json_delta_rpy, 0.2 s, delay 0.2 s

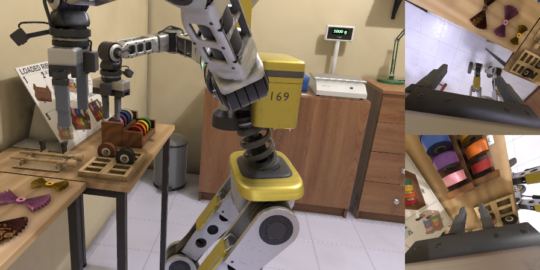R 390 -266 119, 0 -1 -100, -94 34 0, 30. L 363 233 269, 0 0 -100, 0 -100 0, 110. Base. Camera 160 914 458, -6 -95 -31, -100 4 6

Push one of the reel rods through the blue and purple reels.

{"right": {"position": {"x": 11.6, "y": 22.2, "z": -3.6}, "rotation": {"roll": 0.3, "pitch": 0.4, "yaw": -14.9}}}
